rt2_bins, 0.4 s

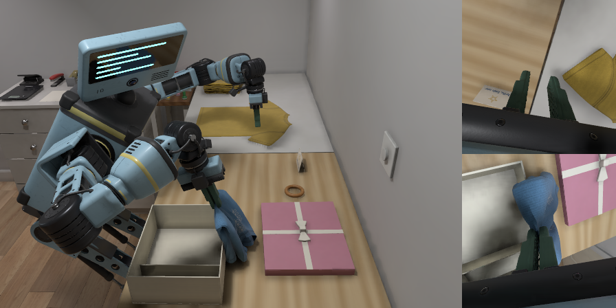R 471 -370 972, 32 -1 -95, 95 0 32, 4. L 590 182 940, 7 -10 -99, 0 99 -10, 26. Base. Camera 569 -1177 1581, -6 87 -50, 100 4 -4

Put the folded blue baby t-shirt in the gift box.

0 105 128 114 128 125 128 245 128 128 128 128 128 128 195 128 128 128
